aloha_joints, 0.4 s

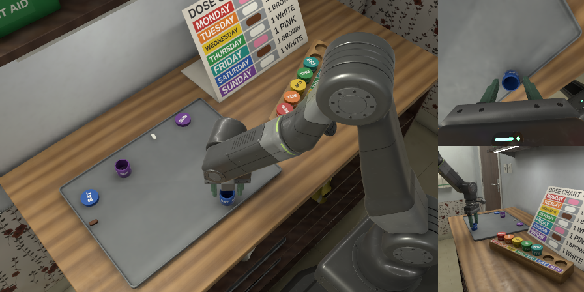R joints -32 35 102 0 42 -107, 447 163 889, 0 0 -100, -66 -75 0, 53. Torso joints 451. Base. Camera 45 540 1856, 44 -39 -81, -68 -74 -2
[-0.553, 0.613, 1.786, 0.000, 0.739, -1.870, 0.48, 0.451, 0.000, 0.000, 0.000]

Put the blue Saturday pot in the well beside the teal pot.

[-0.553, 0.648, 1.796, -0.001, 0.694, -1.870, 0.48, 0.451, 0.000, 0.000, 0.000]
